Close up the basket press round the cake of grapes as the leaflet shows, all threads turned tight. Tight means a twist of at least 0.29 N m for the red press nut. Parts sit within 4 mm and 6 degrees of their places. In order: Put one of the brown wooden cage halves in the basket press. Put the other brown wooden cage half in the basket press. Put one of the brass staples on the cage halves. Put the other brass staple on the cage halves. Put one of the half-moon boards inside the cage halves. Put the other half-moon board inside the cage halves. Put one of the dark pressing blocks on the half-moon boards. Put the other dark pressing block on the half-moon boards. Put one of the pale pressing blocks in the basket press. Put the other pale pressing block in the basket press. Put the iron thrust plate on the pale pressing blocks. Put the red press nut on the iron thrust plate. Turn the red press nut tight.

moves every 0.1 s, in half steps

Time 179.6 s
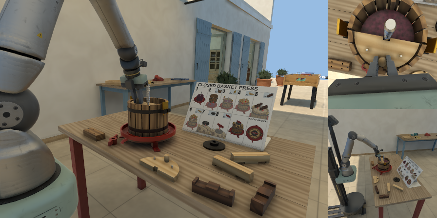C513 R471540457513595528591500458018e443432370

R500508500
R500508500
R500508500
hold
hold
hold
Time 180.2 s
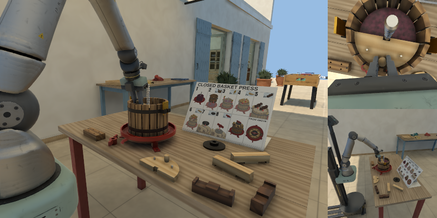C513 R470543457513595528591500458018e444433371

R500498500500500500510
hold
hold
hold
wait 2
R500480500500500500505
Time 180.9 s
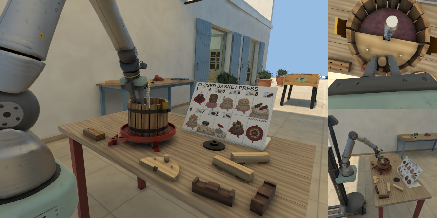C513 R470542457513595528591500458028e444433371

R501458499
R507452487500502500500
R513460473497504500500
R528478445497508500500
R543498420499512501500
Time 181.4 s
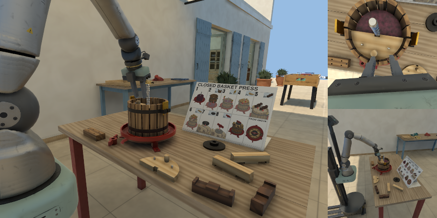C513 R475533448514595526589500454033e438429363

R550518410497514503500
R548532412497514503500
R545548417499514501500
R541558422497514500500
R540566426496512501500
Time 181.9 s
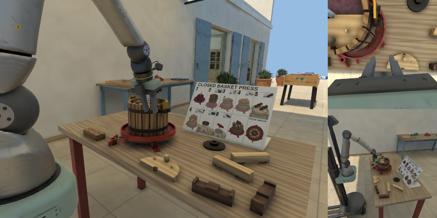C513 R488545425516596522582500442033e438428357

R540568429499510501500
R538566430499510501500
R534562434497512500500
R531554443499510499500
R526546452499508499500
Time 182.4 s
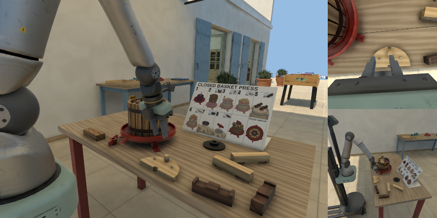C513 R498562407517597520576500435033e449431358

R519534465499506501500
R512522475
R506512486500502500500
hold
R500500500
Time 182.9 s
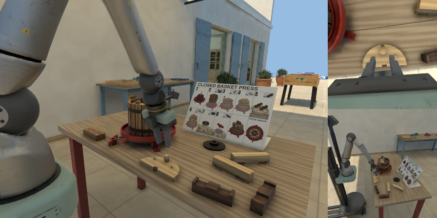C513 R500566403517597519574500433033e454433358

hold
R501502501499500499516
R503516503
R506534506
R508544506500498500500
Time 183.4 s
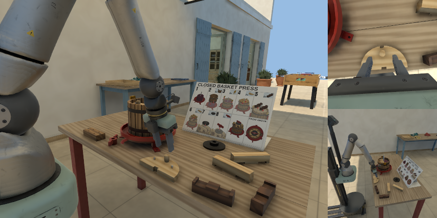C513 R501571403517597518574499433049e457435361

R508546509
R507544507
R507540507
R506532506
R504522504
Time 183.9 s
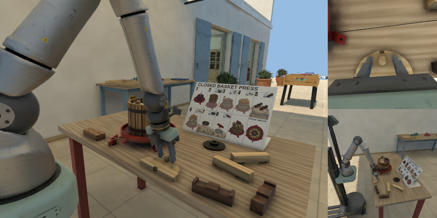C513 R503582405517597518575499433049e466442369

R501512501
hold
R500500500
hold
R500500500500500500460
R500500500500500500460
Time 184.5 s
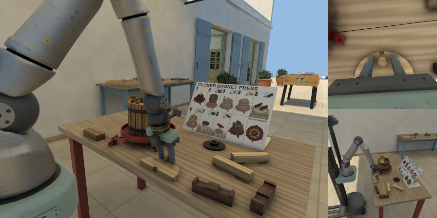C513 R503583405517597519575499433026e467443370

R500500500500500500460
hold
R500496500
R500484500
R500470500
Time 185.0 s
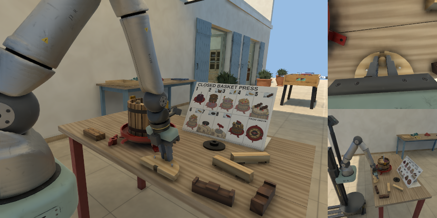C513 R503581405518597519575499433019e466442369

R500462500
R500464500
R500478500
R500492500
hold
hold
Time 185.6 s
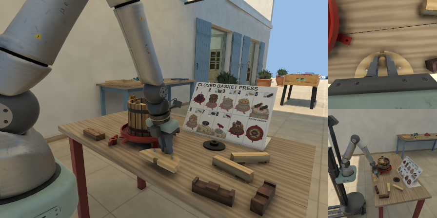C513 R503575405517597519575499433019e462438365

R498480513
R497456525
R495434538
R496418548
R496410551
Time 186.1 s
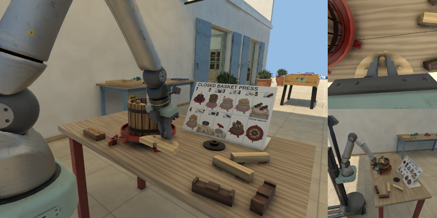C513 R502561413518597518575499433019e452433362

R495410552
R495412552
R493410554501498501500e472488485
R493412556
R496416559
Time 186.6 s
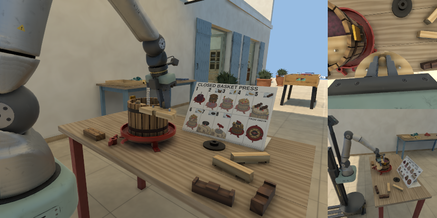C513 R501536428517597519575500434019e443429358

R495422566
R494428572
R493432579
R491436583
R491446586501498499500
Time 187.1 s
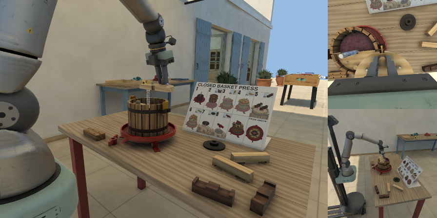C513 R499515449517597519575500434019e444431364

R491456592
R491474597
R491492603
R491510597
R493526585500498500500
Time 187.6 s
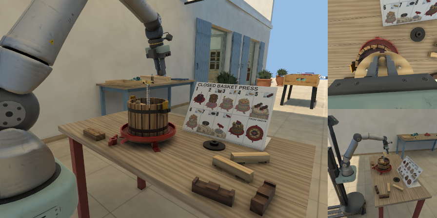C513 R496510476517597519576500435019e452440382

R495554561
R494578537
R488576511
R485564493
R482544481
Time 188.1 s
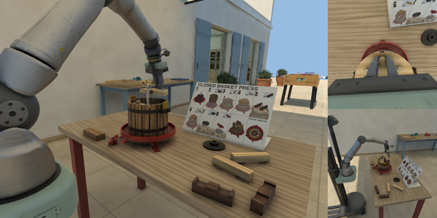C513 R494527485517597519576500435019e454447391

R482524478
R488510484
hold
hold
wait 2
R500498497
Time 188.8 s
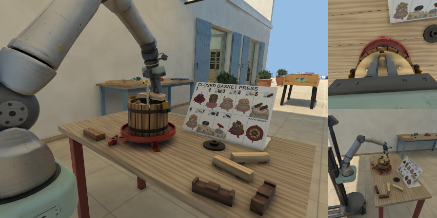C513 R491532481517597519576500435019e453445389

R497498494501500499500
R496498493
R497500494
R500502497
R499504499
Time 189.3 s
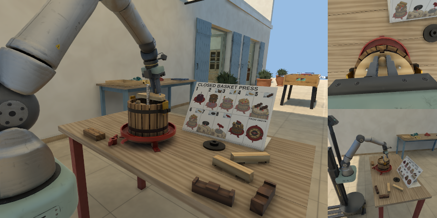C513 R490532480518596520576500435019e452444388

R499508499e507504499
R500510500
R500510500
R500510500
R500510500
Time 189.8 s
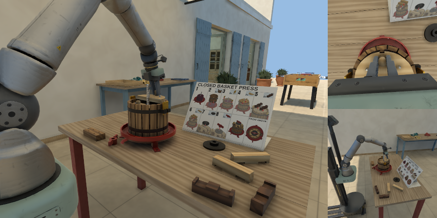C513 R490535480518596520576500435019e453445388

R500508500
R500506500
R503508500
R501508501
R500508500
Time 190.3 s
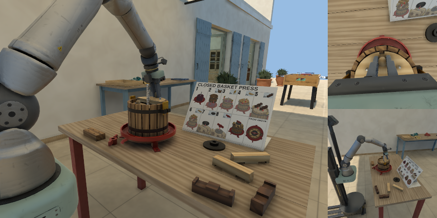C513 R490537480517596520576500435019e454446389

R499510499
R500510500
R500510500
R500510500
R500510500
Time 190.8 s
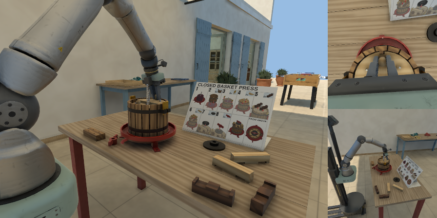C513 R490540480518596520576500435019e454446390

R500510500
R500508500
R500508500
hold
hold
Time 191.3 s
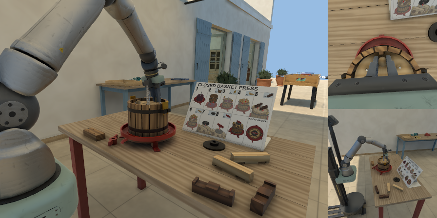C513 R490543480517596520576500435019e455447391

hold
R500498500500500500510
hold
hold
hold
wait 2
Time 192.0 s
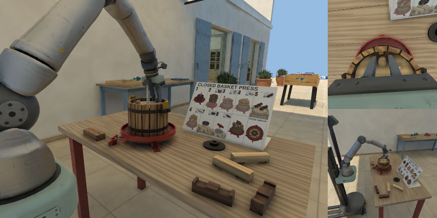C513 R490542480518596520576500435029e455447391

R500478500500500500515
R500456497
R507450485
R520458466
R538470438500502500500
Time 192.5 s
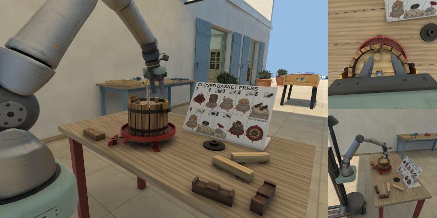C513 R494532475518596520576500435044e453443386

R548484415
R554494406
R556500405501502499500
R556504405
R554508406
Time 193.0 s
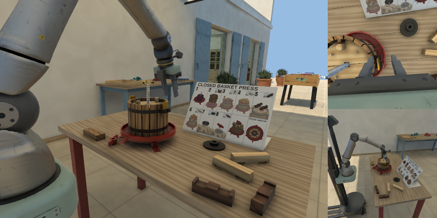C513 R509531449519596521575500434044e453436370

R554520409
R553530410500502500500
R553536410
R553536410
R553538410e526502464
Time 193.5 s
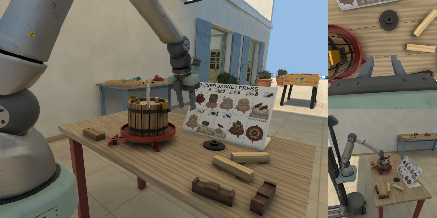C513 R524540423519596521575500433044e456435360

R550538410501502499500e530506462
R551538412
R551538412
R551540412
R551538412500502500500
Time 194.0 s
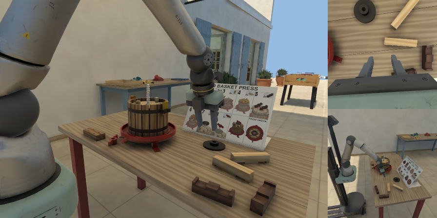C513 R536550401519596522574500433044e465437350

R553538410500502497500
R553538410
R551538412500502500500
R551538412
R550538413501502499500
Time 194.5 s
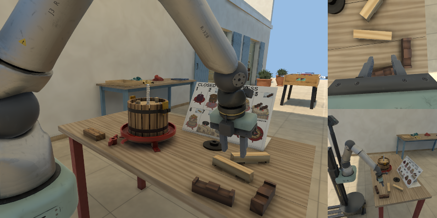C513 R552562374520595522573500432044e476444338

R548536417
R541530427
R534526440
R526518455
R519514471
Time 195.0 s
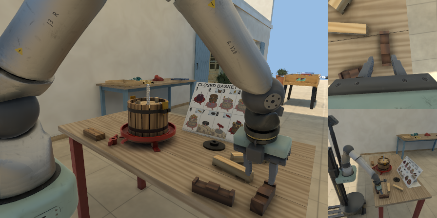C513 R562569357521595522573500431044e484452327

R509508486
R503502494
hold
hold
R504516504500500500516
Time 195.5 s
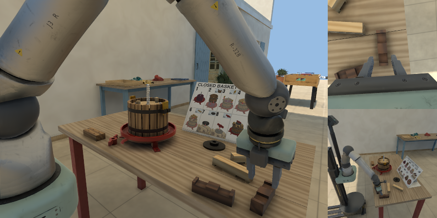C513 R563569355521595522573500431044e485453325

R508536509
R511546512
R510546510
R510544510
R508540509
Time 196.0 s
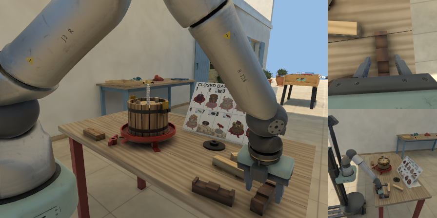C513 R566582358521595522573500431060e492461327

R507530507
R506522506
R503512503
hold
hold
hold
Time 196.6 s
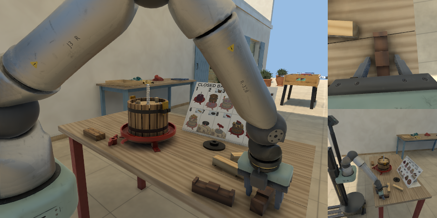C513 R567586359521595522573500431060e495464328

R500500500500500500460
R500500500500500500460
R500500500500500500460
R499500501500500500471
R500498500
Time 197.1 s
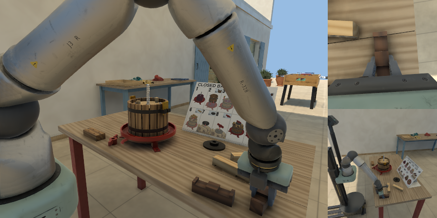C513 R567586359521595522573500431029e495464328

R500484500
R500468500
R500462500
R500466500
R500478500
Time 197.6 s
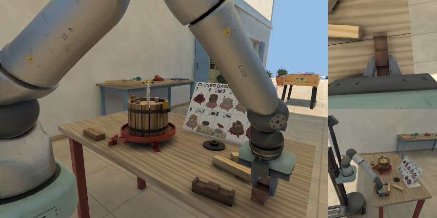C513 R566578359521595522573500431029e492460328

hold
hold
hold
R488484514
R475468532
R459456553
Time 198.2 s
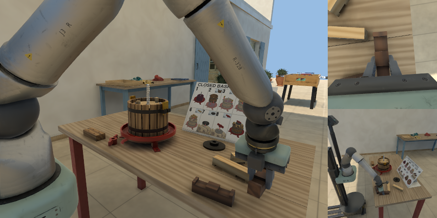C513 R565575361521595522573500431029e489456330

R449454566
R442452572
R441454574501498501500
R439454575
R441454577
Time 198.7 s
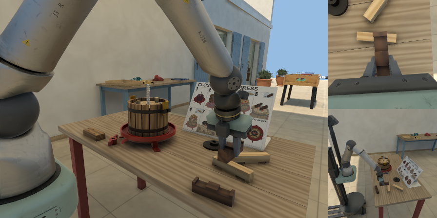C513 R548561382521595523573500432029e476444341

R441456577500498500500
R439456575
R441454577
R441454577
R442456575
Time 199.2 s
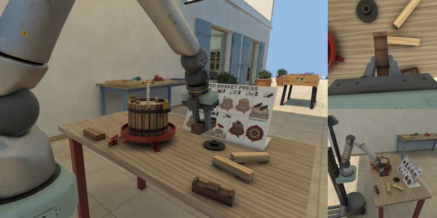C513 R531549404521595523574500432029e461435352

R442456575500498500500
R441456577
R439454575
R441454574501498501500e469490511
R442456575e476494509
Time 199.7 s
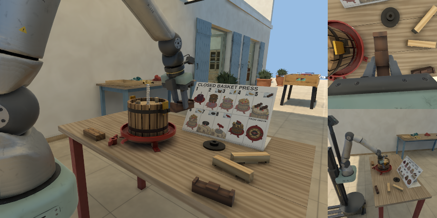C513 R515536425521595523575500433029e449431357

R443456577500498500500
R439454578
R441454577
R441456577
R441460577501498501500
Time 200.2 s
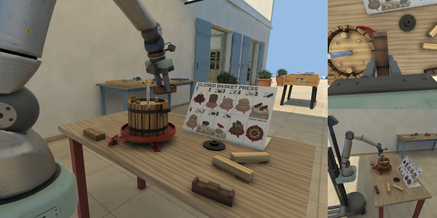C513 R498523446520595523575500434029e443430362

R442466572
R455492557
R470522540
R484550521
R496564507
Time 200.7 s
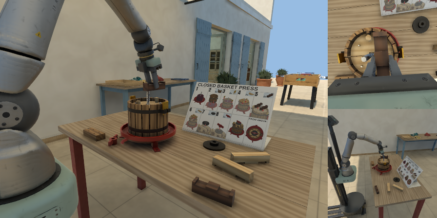C513 R487525460520595523576500435029e444433370

R500560500
R500542500
R500520500
hold
hold
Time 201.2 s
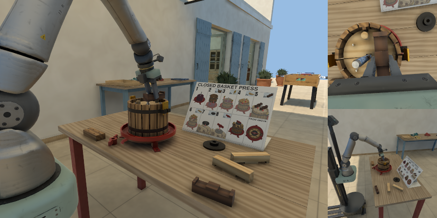C513 R487535460520595524576501435029e447435373

R500500500
hold
R499504499
R497508500499498499500
R499510501
R500510500
R500510500
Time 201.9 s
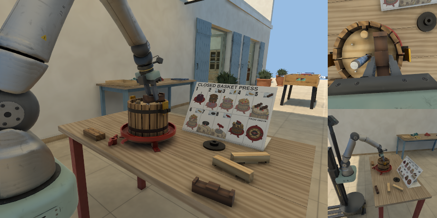C513 R487536460520595523576500435029e447435374

R500508500
R500508500
R500510500
R500510500
R500508500
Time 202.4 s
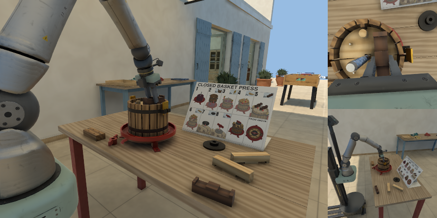C513 R487540460520595523576500435029e448436375

R500508500
R500510500
hold
R499500499
hold
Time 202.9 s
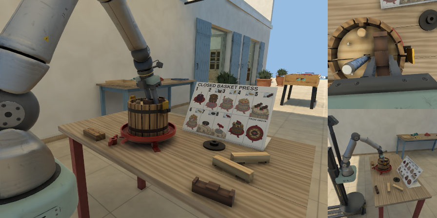C513 R487541460520595523576500435029e448436376

R500498500
hold
hold
R500500500500500500510
R500500500500500500509
hold
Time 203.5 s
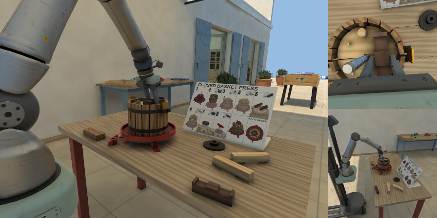C513 R487541460520595523576500435039e448436376

hold
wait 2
R500478500
R500450500
R501420499500502500500
R501406496
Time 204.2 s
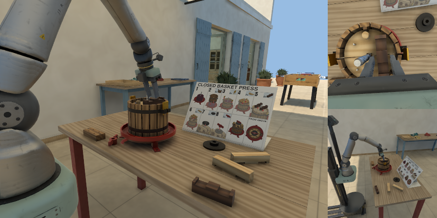C513 R487533460520595523576500435038e445434372

R506420486500506503500
R513448471500514503500
R526490447499524504500
R534526426498534507500
R541546416498538507500
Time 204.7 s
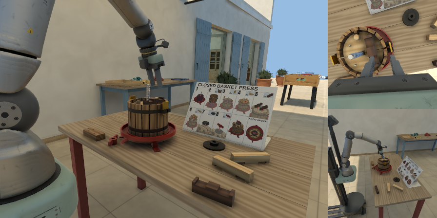C513 R492521449520596519563502422038e441430364

R540552412497538506500
R540552412497540506500
R541552413497540506500
R541552413497540503500
R540552412497540503500
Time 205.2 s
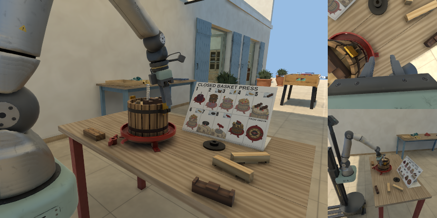C513 R504536424521597509529503404038e442430361

R540552412497540503500e524504493
R541552413497538500500
R540552412497538500500
R538552413497540500500
R541552413499540499500
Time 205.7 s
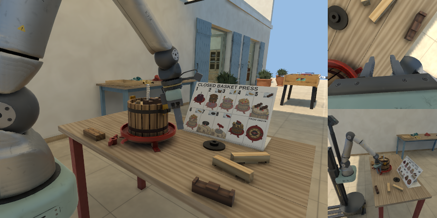C513 R515551399521598499490501400038e449432361

R540552414499540499500
R540550414497538497500
R538548419497536497500
R532542427499532496500
R528534440499528496500
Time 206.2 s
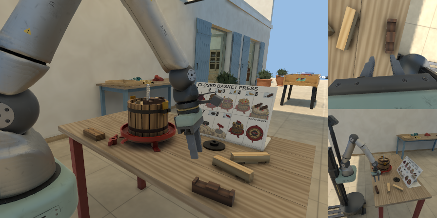C513 R526565376521597490456500410038e460437363

R521526455497520497500
R515518469497514497500
R507510485500508497500
hold
hold
